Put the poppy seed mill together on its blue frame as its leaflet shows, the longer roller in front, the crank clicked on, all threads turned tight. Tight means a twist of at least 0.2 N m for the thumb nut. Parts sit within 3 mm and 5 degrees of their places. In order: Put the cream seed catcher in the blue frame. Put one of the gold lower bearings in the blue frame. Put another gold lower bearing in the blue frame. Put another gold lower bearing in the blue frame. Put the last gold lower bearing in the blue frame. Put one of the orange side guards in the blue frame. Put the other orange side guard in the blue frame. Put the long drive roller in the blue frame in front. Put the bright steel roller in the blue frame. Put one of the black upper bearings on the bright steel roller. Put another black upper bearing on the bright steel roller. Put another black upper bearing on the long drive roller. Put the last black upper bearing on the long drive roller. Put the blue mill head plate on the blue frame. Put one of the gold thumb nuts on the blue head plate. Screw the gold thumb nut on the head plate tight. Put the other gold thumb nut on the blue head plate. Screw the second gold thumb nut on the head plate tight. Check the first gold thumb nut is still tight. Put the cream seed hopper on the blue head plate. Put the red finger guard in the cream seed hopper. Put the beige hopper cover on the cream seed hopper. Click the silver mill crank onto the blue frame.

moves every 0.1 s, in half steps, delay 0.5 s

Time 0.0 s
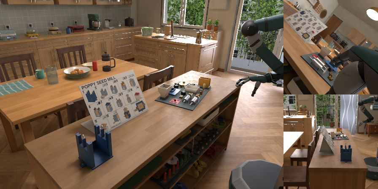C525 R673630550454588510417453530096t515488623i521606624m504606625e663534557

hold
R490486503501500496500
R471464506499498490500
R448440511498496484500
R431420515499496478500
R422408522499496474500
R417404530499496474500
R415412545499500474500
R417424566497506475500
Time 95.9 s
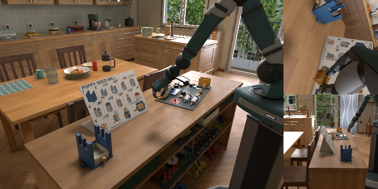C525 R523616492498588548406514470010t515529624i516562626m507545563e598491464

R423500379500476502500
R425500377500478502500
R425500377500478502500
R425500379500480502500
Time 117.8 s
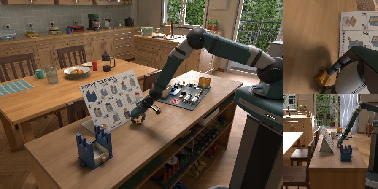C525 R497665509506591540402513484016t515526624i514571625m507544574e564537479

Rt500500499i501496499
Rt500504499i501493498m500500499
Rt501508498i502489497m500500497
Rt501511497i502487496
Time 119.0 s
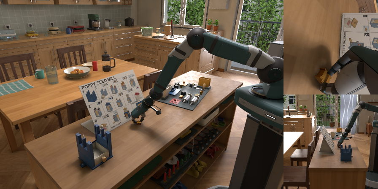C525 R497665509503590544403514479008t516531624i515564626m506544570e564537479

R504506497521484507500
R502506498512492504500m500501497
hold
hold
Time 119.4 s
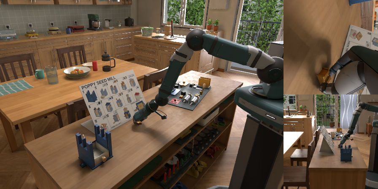C525 R497666509483576563409513460008t516531624i515564626m506544567e563538478

Rt500508498i501492498
Rt500503499i500497499
Rt500499500i500501500m500500501
Rt500497500i500503500
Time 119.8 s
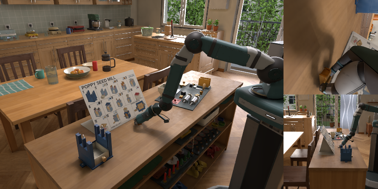C525 R497666509473566570413514453009t516531624i515564626m506545563e562541477

Rt500496500i500506500
Rt500493500i500509500m500498504
Ri500509501m500499503
Rt500497500i500509501m500499507
Ri501508501
Ri501508501m500501504
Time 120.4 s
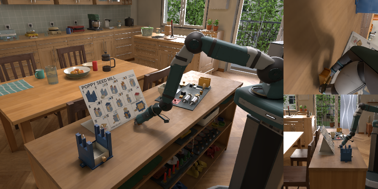C525 R497666509473566570413514453012t515528625i515564625m506545563e562541477

Rm500500502
R498502502493506495500m500500502
R498500502483512492500m500500502
R496500503477516489500i500506501m500500502
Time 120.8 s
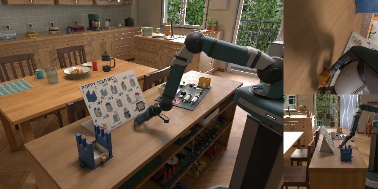C525 R497666509473566570413514453019t515522625i515569625m506543567e562541477

R496500503476518487500
R496500503479516489500
R497502504485514492500
R499502504491508495500
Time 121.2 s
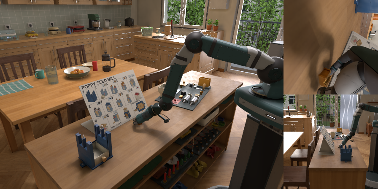C525 R497666509474568569412513454020t515522625i515571625m506543572e562541477

hold
R500504502i501503501
hold
hold
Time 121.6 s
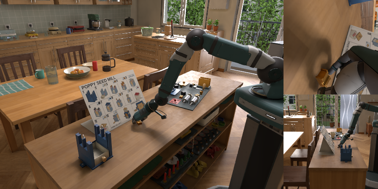C525 R497665509488580559408513463021t515522625i515572625m506543574e563538478

Ri500503500
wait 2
Ri500502500
hold
R502504502
Rt500506500i500497501
Ri500496500
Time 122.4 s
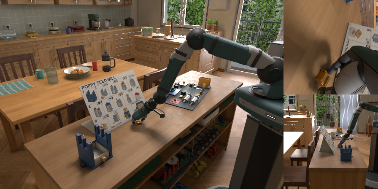C525 R496665509491582556407513466021t515522625i515572625m506543574e563537478

Rt500505500i500495500
Rt500505500i501493500
Rt500505500
Rt500505500i501493500
Rt500500499i501492500
Rt500503499i501494499
Rt500508498i501491497m500500498
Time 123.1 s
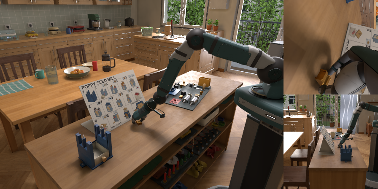C525 R496665509491582557407513466015t515527625i515570626m506543574e563537478

Rt501513497i502489496m500500497
R504500503m500500497
R502480502i502489497m500500497
R502454502t500510497i501490497m500500497
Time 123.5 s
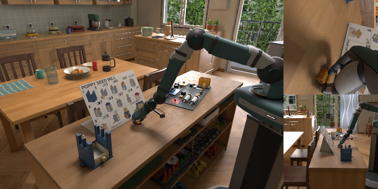C525 R496665509491582557407513466010t515530625i515566627m506543574e563537478

R500424500t500506498i501493498m500500497
R500404500m500500497
R500390500t500507498m500500497
R499382504t500508498i501492498
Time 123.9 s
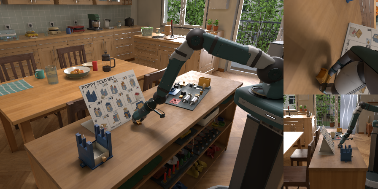C525 R497665509491582556407514466008t516531624i515565626m506543571e563537478

R498380514500502500500t500509498i501491498m500501498
R494386528500504500500t500510497i501489497m500501498
R485408556500508498500t501511497m500501498
R475434585500512498500i502488497
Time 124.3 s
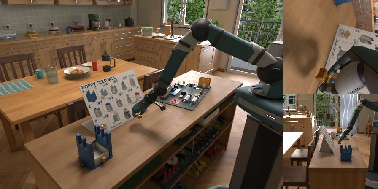C525 R497650509491582557407514466009t515531624i515565626m507543567e568525476

R471466597500514500500
R474490591500512500500m500500499
R480498574500510500500
R487498553
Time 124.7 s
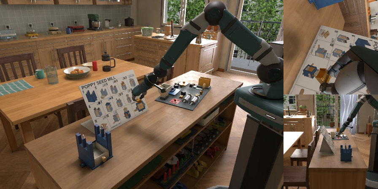C525 R496625511492582557407513467009t515531624i515565626m507544565e579509473

R495500526502504502500
R501500508
R502500500500500500500
hold
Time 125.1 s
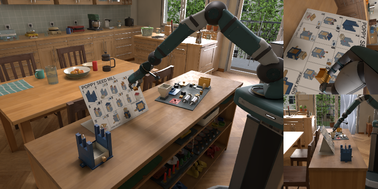C525 R490616530498582557404514476008t516532624i516565626m507545563e579511479

hold
B500500499
B500500492
B500500479
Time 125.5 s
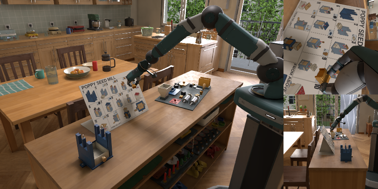C525 R489616537499582557403514479008t516532624i516565626m507545563e578514482

R502500502 B500500464
B500500451
R500500502 B500500441
B500500434
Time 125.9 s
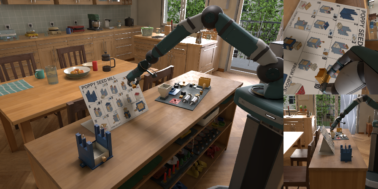C525 R489616538500582557403514479008t516532624i516565626m507545563e578514482

R502500500 B500500430
R502498500 B500500428
B500500431
B500500437
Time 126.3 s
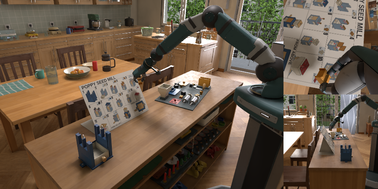C525 R501616557506582557401514491008t516532624i516565626m507545563e581514489

R500500500500500500500 B500500447
R500500500 B500500458
R498500498 B500500471
B500500486
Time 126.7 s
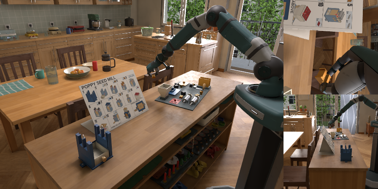C525 R526616587519582554402514512008t516532624i516565626m507545563e590514504

R498498498
hold
hold
hold
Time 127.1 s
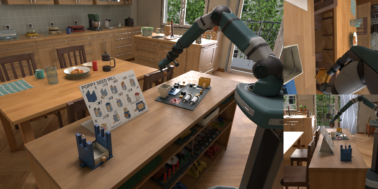C525 R548616605526582551405514527008t516531624i516565626m507545563e600514513

R485500474500496500500
R469500445502492502500
R454498417501488504500
R443498398501486504500
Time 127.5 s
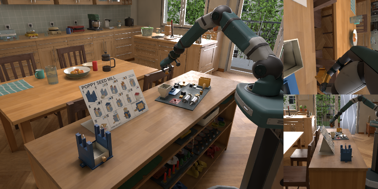C525 R549616606527582550405514528008t516532624i516565626m507545563e601514514

R436498387501482506500
R435500383501482506500
R435500381499480504500
R433500378499480504500
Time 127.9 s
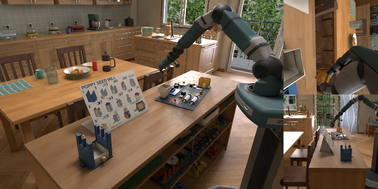C525 R545616598524582552404513524008t516531624i516565626m507545563e600512512

R431500378499478506500
R429502378499478506500
R429500378499478506500
R431500378499478506500
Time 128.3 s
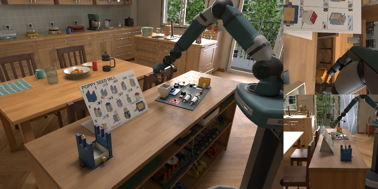C525 R531616574513582556401509511008t516531624i516565626m507545563e596506501

R431500378499478506500
R429500378499478506500
R430500376497478506500
R430500376497478506500
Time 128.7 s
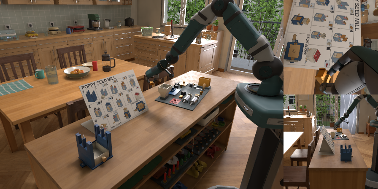C525 R516616548501582557400505495008t516531624i516565626m507545563e591502491

R430500376497478506500
R431500376497478506500
R431500376497478506500
R431500376497480508500t502511498i501489497
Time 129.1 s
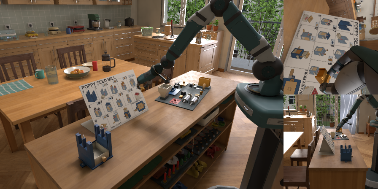C525 R501616522488582556402500478008t516531624i516565626m507545563e585502481

R431500376497480508500
R429500378497480506500
R429500378495482505500
R431500376495482505500
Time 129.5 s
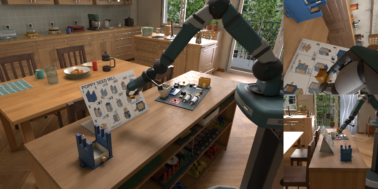C525 R486616496476582551407496462008t516531624i516565626m507545563e580504471

R433500376495482505500
R431500376495484505500
R431500378495484505500
R433500380495486505500
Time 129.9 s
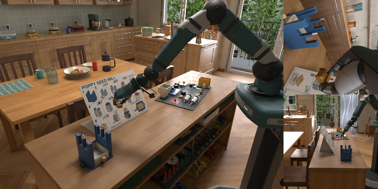C525 R470616470465582545414492449008t517532625i515565626m507545563e573508461

R440506389495488505500
R450516407495490505500t500511497
R469532444497494504500
R489540476
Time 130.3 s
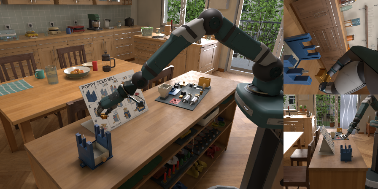C525 R455616444457582538422487439008t517532625i515565626m507545563e567517451

R497526494
R500508498
hold
Rt499511497
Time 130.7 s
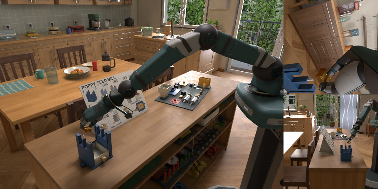C525 R443619423452582532427483433008t517532625i515565626m507545563e561530442

R500500502
R495500509506498497500
R492500515511496491500
R496500512
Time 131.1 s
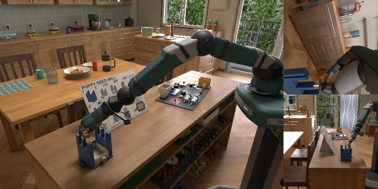C525 R442624421451582531428483433008t517532625i515565626m507545563e559535441

R499498504502498498500
hold
R500498500500500500500
R500502500
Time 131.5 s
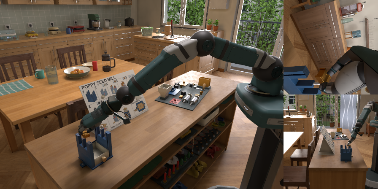C525 R441624423452582533428486432008t516532625i515565626m507545563e558535441

R500518500498502500500
R502532500496504499500
R500524500
R500510500
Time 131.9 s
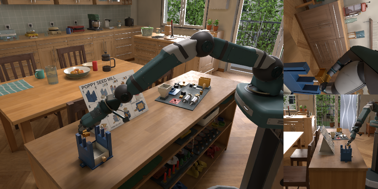C525 R441624424454582534429489430008t516532625i515565626m507545563e558536441

R502502500
R502504500
R498502498
R497502496498500500500
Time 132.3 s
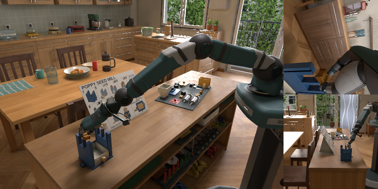C525 R441629424455583534428488432008t516532625i515565626m507545563e557539441

R501502494
R505502495500500498500
R500502498501500490500
R496504499502500482500
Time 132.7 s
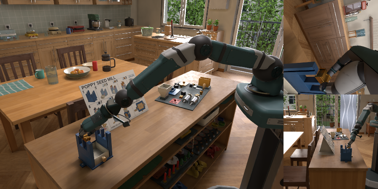C525 R441630424455583534428488432008t516532625i515565626m507545563e557540441

R492506499505500474500
R490504499506500471500
R492504501505500476500
R494504501502500484500
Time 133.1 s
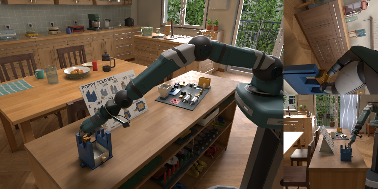C525 R441630423456583533428489432008t515532625i515565626m507545563e557540441

hold
hold
R500498500500500500500
hold
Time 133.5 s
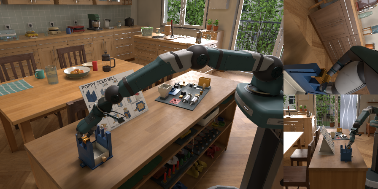C525 R440631423473589536427506432008t515532625i515565626m507545563e555549441

hold
R500514500
R500530500
R500538500
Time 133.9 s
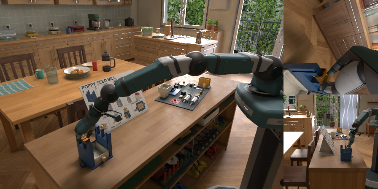C525 R440632423477590537427510432008t516532625i515565626m507545563e554555441

R500536500
R500528500
R500518500
R500508500
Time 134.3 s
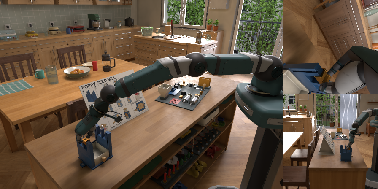C525 R440634423477590537427510432008t516532625i515565626m507545563e554556441

hold
R500500500
hold
Rt500508498i502491498
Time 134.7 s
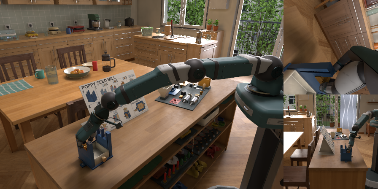C525 R440641423478590537427510432008t516532625i515565626m507545563e553562441

Rt500503499i501497499
Rt500499500i500501500
Rt500497500i499503500
Rt500495500i500505500
Rt500492500i500506500m500499505
Rt500495500i500502500m500499506
Rm500500507
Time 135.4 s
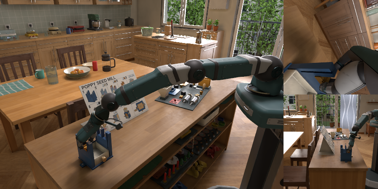C525 R440642423477590537427510432009t516531625i515565626m507545563e553563441

R500498500m500500506
R500482500m500500505
R500460500
R500440500
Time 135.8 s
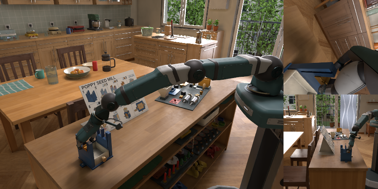C525 R440642423477590537427510432017t516526625i515570626m507544564e553563441

R502432500m499500501
R500440500
R500456500m500500501
R500476502
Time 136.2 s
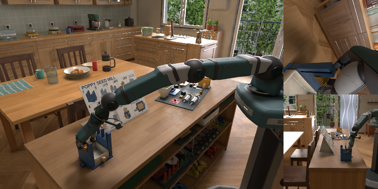C525 R440640423477590537427510432019t515523625i515570626m507543572e553562441

hold
hold
hold
R507478509t500498500i500502500
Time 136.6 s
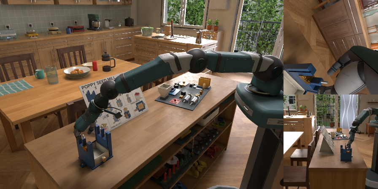C525 R440627423477590537427510432019t515523625i515570626m506543574e554552441

R519458521500502500500
R548462551498508498500
R572478578498512498500
R587490594498514498500
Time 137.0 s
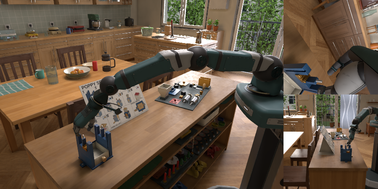C525 R440624423477590537427510432019t515523625i515570626m506543574e555550441

R592496601499516496500
R591498603499518496500
R591500603499518496500
R593502605499518496500
